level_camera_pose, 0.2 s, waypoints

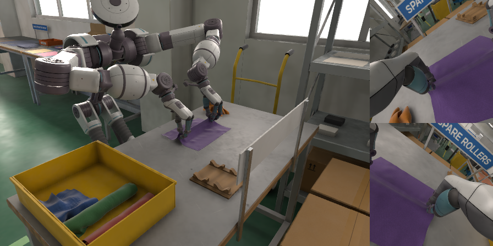R -5 570 1111, -1 100 0, 78 1 -63, 0, tips 21 47 154, 30 64 155, 5 64 155. L 144 571 1295, -1 100 1, -79 -1 62, 0, tips 19 -48 154, 29 -64 155, 6 -63 155. Base. Camera 1465, 0 42 91, 100 -1 0
R499643528499600500578501437000t500500500i500500500m500500500 L536643574499600501421499562000t500500500i500500500m500500500 B500500500

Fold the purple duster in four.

R499641528499600500578501437000t503533487i499478490m502491495 L536641574499600501421499562000t506467486i499522490m501510495
